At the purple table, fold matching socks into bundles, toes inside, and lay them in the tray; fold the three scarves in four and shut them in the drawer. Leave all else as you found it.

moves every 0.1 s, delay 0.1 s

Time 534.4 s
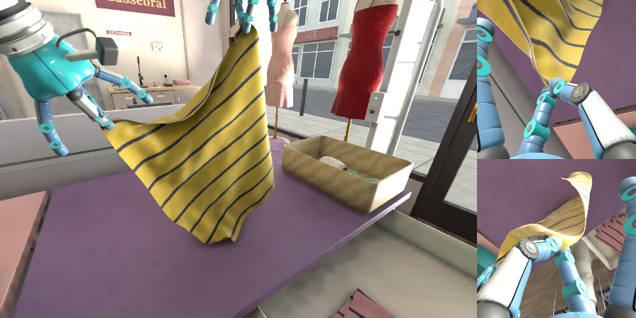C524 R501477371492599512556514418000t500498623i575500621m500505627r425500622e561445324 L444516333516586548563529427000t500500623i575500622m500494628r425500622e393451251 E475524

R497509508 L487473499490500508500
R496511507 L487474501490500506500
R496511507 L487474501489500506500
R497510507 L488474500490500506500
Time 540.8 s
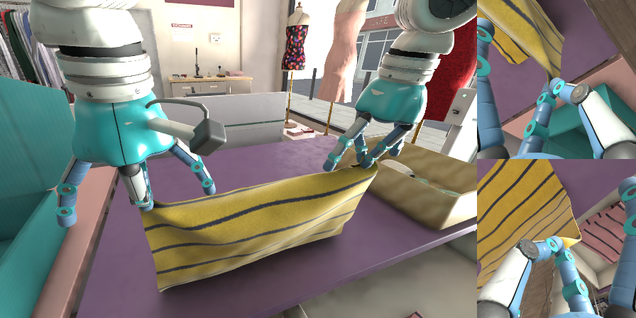C526 R551535329495599513537514408000t500498623i575500621m500505627r425500622e619467293 L472535298495599513537514408000t500500623i575500622m500493628r425500622e412447278 E488526

R507515483 L506515483
R504508489 L504509489
hold
R500499499
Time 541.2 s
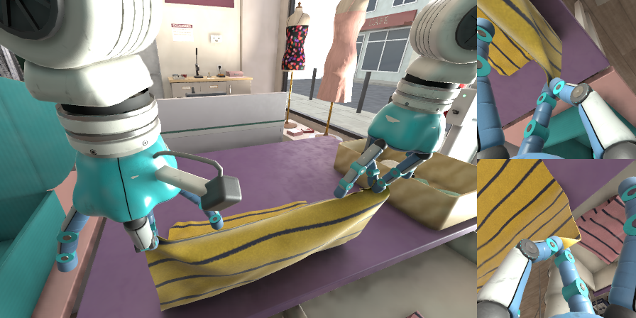C526 R554542323495599513537514408000t500498623i575500621m500505627r425500622e622469291 L474542291495599513537514408000t500500623i575500622m500493628r425500622e415451280 E488526

hold
hold
hold
R500499500
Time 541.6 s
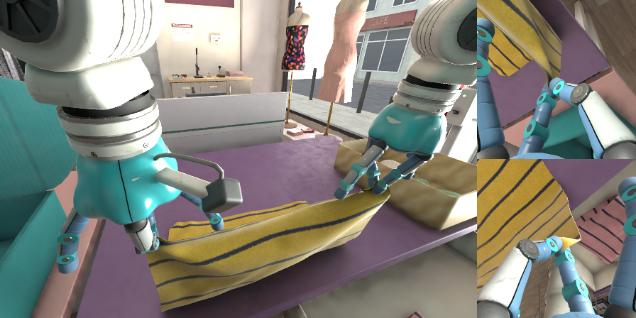C526 R554542323495599513537514408000t500498623i575500621m500505627r425500622e622469291 L474542291495599513537514408000t500500623i575500622m500493628r425500622e415451280 E488526

R500499501
hold
hold
hold
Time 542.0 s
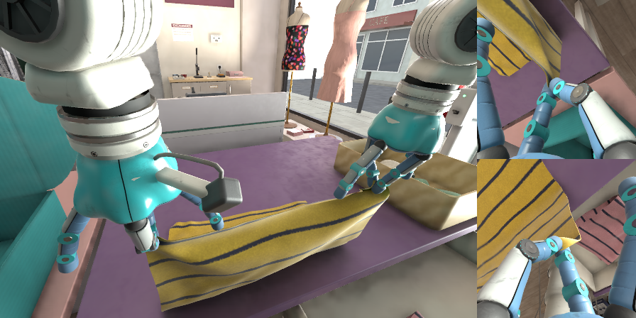C526 R554542323495599513537514408000t500498623i575500621m500505627r425500622e622469291 L474542291495599513537514408000t500500623i575500622m500493628r425500622e415451280 E488526

R499503504500501500500 L497503510500501500500
R499507510500502499500 L495507521500502500500e499507501
R498509513500502499500 L494509525500502500500e499507501
R498508512500502500500 L494509524501502500500
